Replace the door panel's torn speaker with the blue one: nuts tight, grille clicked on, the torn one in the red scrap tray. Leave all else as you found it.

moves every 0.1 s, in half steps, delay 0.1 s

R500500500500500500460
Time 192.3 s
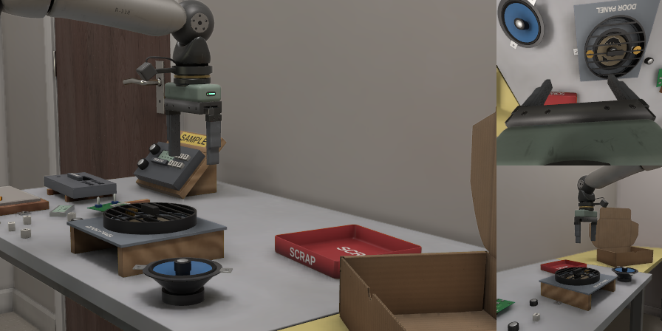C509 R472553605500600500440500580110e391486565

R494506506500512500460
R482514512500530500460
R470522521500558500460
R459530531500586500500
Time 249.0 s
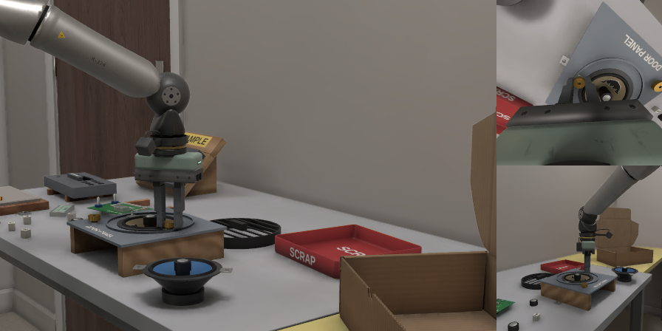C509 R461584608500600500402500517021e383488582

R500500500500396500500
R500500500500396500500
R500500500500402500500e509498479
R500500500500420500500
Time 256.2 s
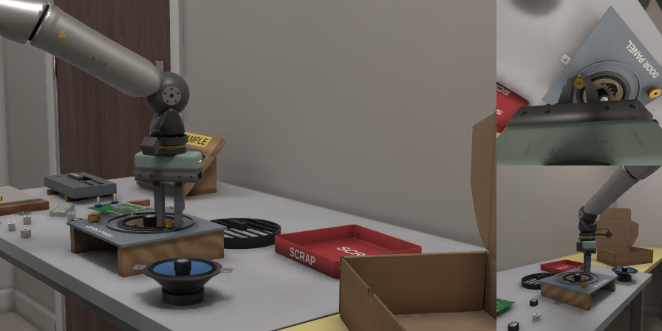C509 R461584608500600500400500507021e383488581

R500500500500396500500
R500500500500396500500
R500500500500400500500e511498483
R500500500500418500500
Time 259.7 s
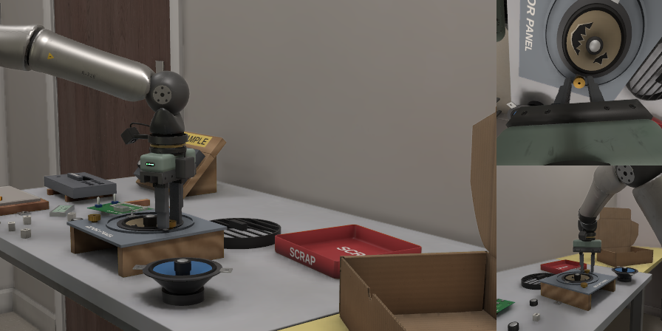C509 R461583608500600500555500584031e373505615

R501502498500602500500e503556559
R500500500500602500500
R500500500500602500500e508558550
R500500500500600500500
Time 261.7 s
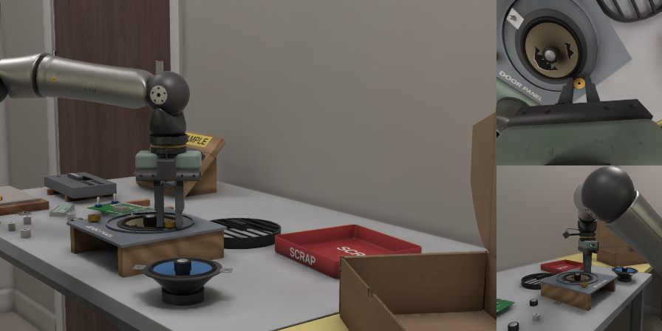C509 R461584608500600500600500508021e373519630

R500500500502398501500
R500500500500398500500e502448442
R500500500500398500500
R500500500500398500500
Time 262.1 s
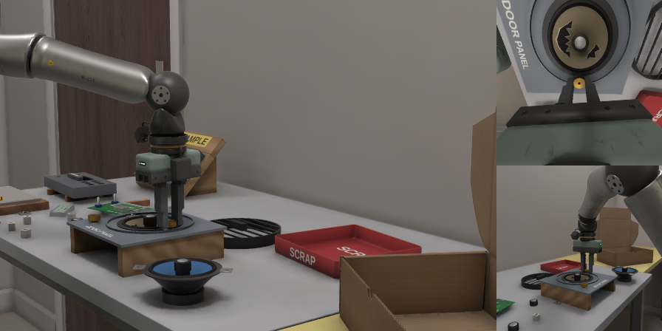C509 R461584608500600500566500575021e373507618

R500500500500398500500
R500500500499400502500e516460434
R500500500499400502500
R500500500500398500500
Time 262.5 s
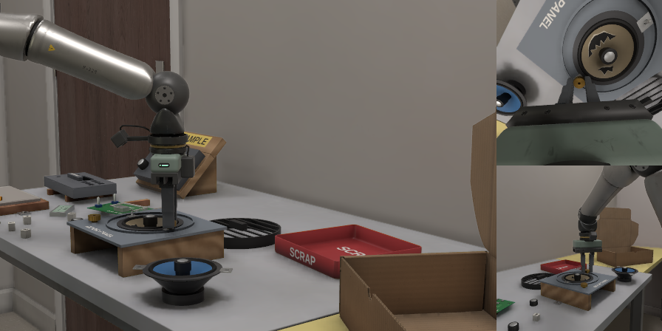C509 R461584608500600500495500600021e375497603

R500500500500398500500
R500500500499398502500
R500500500500398500500
R500500500500400500500
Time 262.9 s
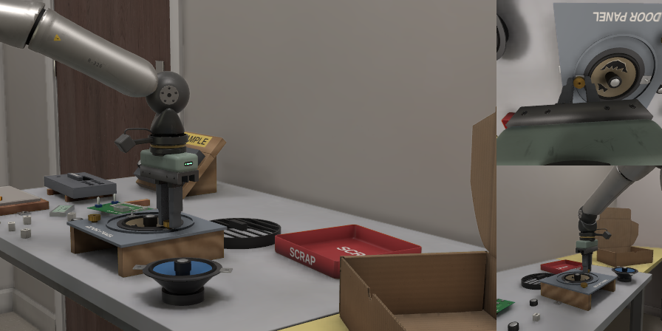C509 R461584608500600500426500567021e380490588

R500500500500400500500
R500500500500398500500
R500498500500398500500
R500498500500398500500
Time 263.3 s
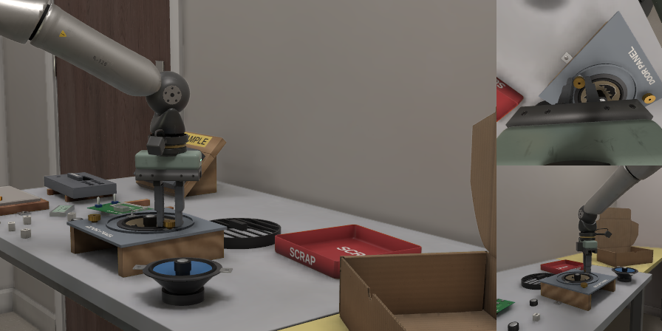C509 R461584608500600500400500496021e383488579

R500498500500398500500
R500498500500402500500e509496482
R501496498500420500500
R500496500500442500500
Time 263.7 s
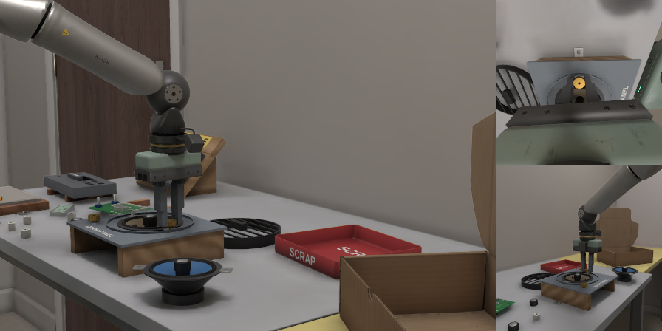C509 R461583608500600500430500428021e385487575

R499498502500470500500
R500500500500490500500
hold
hold
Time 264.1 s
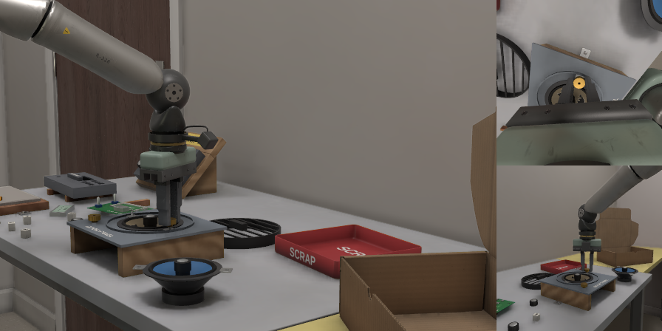C509 R461583608500600500453500412021e386487574

R499488497500502500500
R496476495500504500500
R479478484500514500500
R460488470500524500500
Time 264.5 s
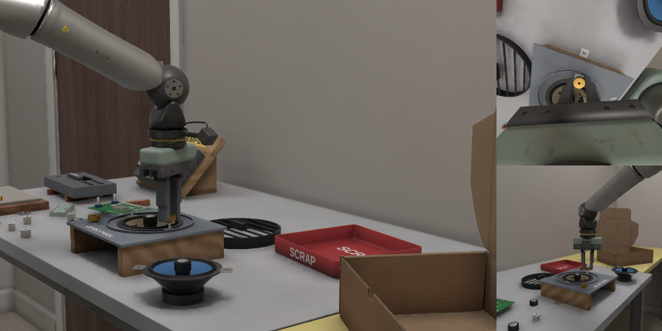C509 R461580607500600500452500413021e385486572

R445494455500536500500e498494373
R441502450500546500500e497504372
R454514461500542500500e498508411
R470524476499532502500e501506453
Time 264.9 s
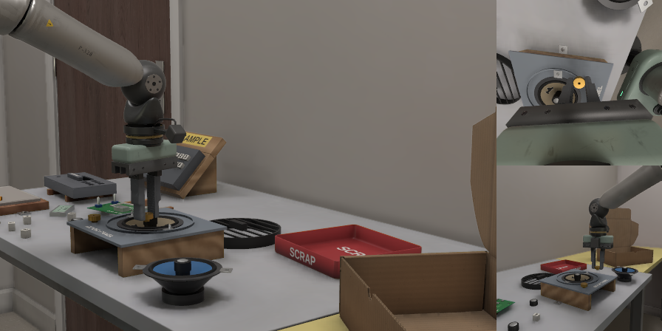C509 R450579599500600500431500428021e384486547

R487526491499518502500
R495522497500508500500
R500516500
R500508500
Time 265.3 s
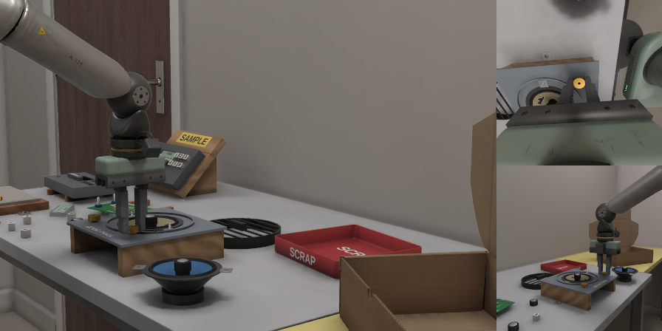C509 R446584595500600500420500440021e384486541

R500504500
hold
hold
R500504500500500500510
hold
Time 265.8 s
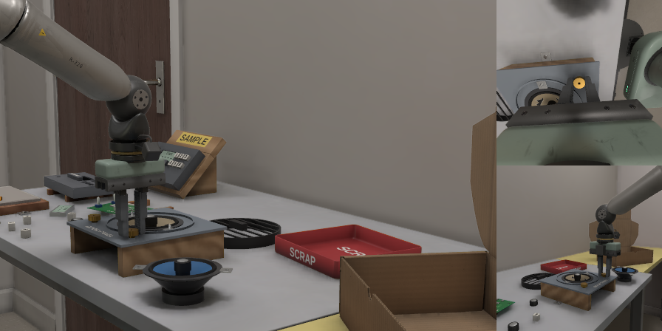C509 R446585595500600500420500440021e384486542

hold
hold
R502492501
R502480501
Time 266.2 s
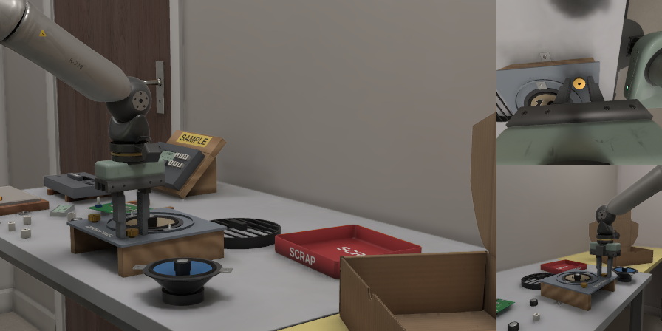C509 R446585595500600500420500440031e384486542

R502472508500500500508
R503468521
R507476545
R512488570
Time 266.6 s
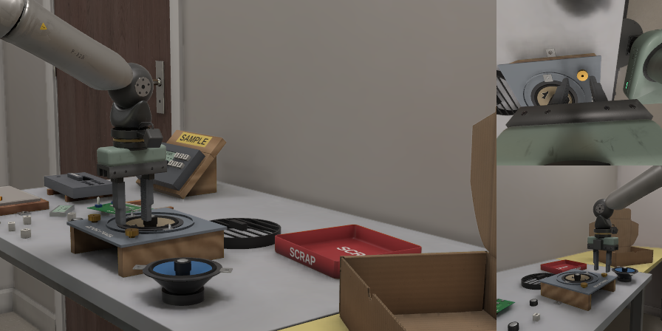C509 R447579599500600500420500440039e385486541

R513498587
R515500588
R513508572
R510522547e496508573
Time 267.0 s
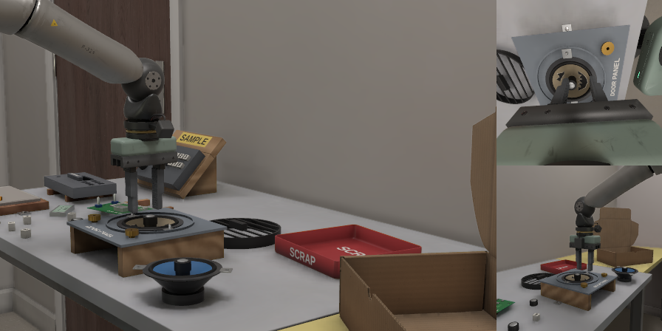C509 R450578617500600500420500440039e384485563

R505528522
R502526508
R499518502
R501512498
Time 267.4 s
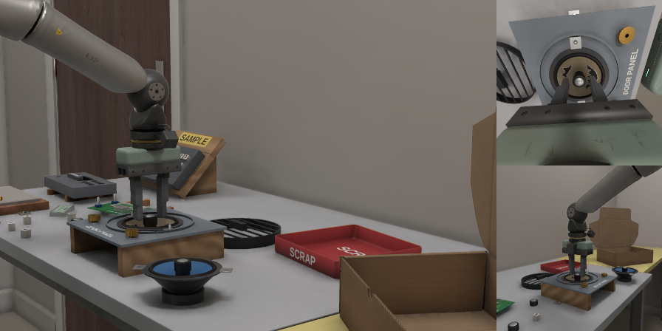C509 R451584622500600500420500440039e383487575

R501506498
hold
hold
R500500500500500500461
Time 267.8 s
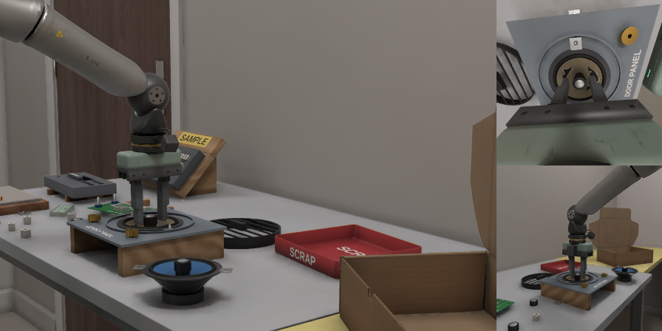C509 R451585621500600500420500440039e383487576

hold
hold
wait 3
R500490500
R500478500
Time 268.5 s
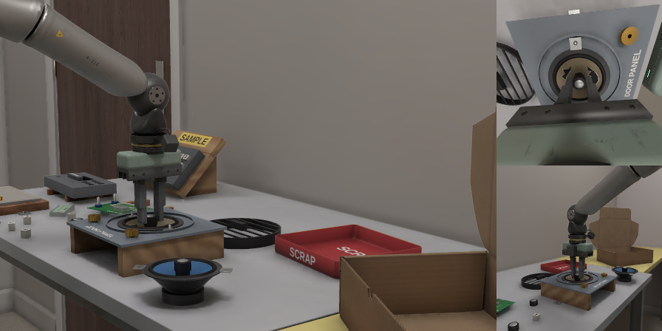C509 R451585621500600500420500440025e383487576

R500456500
R500438500
R500428500
R500432500
